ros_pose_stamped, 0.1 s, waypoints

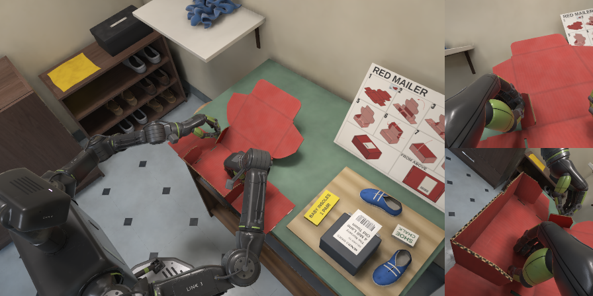R 547 -64 18, 1 1 -100, -3 100 1, 26, tips 15 26 124, 21 67 126, 4 68 125, -12 68 121, -28 71 110. L 606 103 66, 43 -47 -77, -90 -13 -42, 0, tips 16 -49 118, 21 -58 123, 4 -58 123, -12 -64 122, -28 -66 109. Base. Camera 222 -609 1025, 30 54 -79, 74 -66 -17
right_pose: {position: {x: 0.5469, y: -0.0645, z: 0.0176}, orientation: {x: -0.016, y: 1.000, z: 0.005, w: 0.007}}
right_gripper: {position: 0.0263}
right_thumb: {thumb_x: 0.0152, thumb_y: 0.0259, thumb_z: 0.1241}
right_index: {index_x: 0.0208, index_y: 0.0668, index_z: 0.1255}
right_middle: {middle_x: 0.0041, middle_y: 0.0676, middle_z: 0.1254}
right_ring: {ring_x: -0.0123, ring_y: 0.0677, ring_z: 0.1213}
right_little: {little_x: -0.0279, little_y: 0.0706, little_z: 0.1096}
left_pose: {position: {x: 0.6056, y: 0.1031, z: 0.0655}, orientation: {x: 0.672, y: -0.658, z: 0.339, w: 0.017}}
left_gripper: {position: 0.0000}
left_thumb: {thumb_x: 0.0163, thumb_y: -0.0493, thumb_z: 0.1179}
left_index: {index_x: 0.0206, index_y: -0.0580, index_z: 0.1229}
left_middle: {middle_x: 0.0042, middle_y: -0.0578, middle_z: 0.1226}
left_ring: {ring_x: -0.0121, ring_y: -0.0636, ring_z: 0.1216}
left_little: {little_x: -0.0280, little_y: -0.0656, little_z: 0.1094}
base: {forward: 0.0000, left: 0.0000, turn_left: 0.000}

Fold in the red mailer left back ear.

right_pose: {position: {x: 0.5457, y: -0.0659, z: 0.0058}, orientation: {x: -0.015, y: 1.000, z: 0.006, w: 0.001}}
right_gripper: {position: 0.0284}
right_thumb: {thumb_x: 0.0170, thumb_y: 0.0263, thumb_z: 0.1246}
right_index: {index_x: 0.0216, index_y: 0.0689, index_z: 0.1259}
right_middle: {middle_x: 0.0041, middle_y: 0.0678, middle_z: 0.1253}
right_ring: {ring_x: -0.0122, ring_y: 0.0679, ring_z: 0.1214}
right_little: {little_x: -0.0271, little_y: 0.0719, little_z: 0.1096}
left_pose: {position: {x: 0.6161, y: 0.0811, z: 0.0603}, orientation: {x: 0.658, y: -0.681, z: 0.317, w: -0.042}}
left_gripper: {position: 0.0130}
left_thumb: {thumb_x: 0.0153, thumb_y: -0.0317, thumb_z: 0.1245}
left_index: {index_x: 0.0206, index_y: -0.0630, index_z: 0.1255}
left_middle: {middle_x: 0.0041, middle_y: -0.0623, middle_z: 0.1258}
left_ring: {ring_x: -0.0121, ring_y: -0.0633, ring_z: 0.1217}
left_little: {little_x: -0.0270, little_y: -0.0644, little_z: 0.1094}
